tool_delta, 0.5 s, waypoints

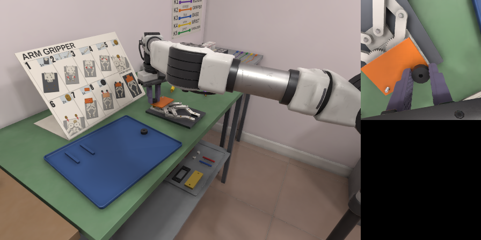R -92 412 806, 0 100 0, -77 0 -63, 24. Base. Camera 467, 2 53 85, 100 -4 0

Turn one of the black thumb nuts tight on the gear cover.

R500500502500500504515 B500500500
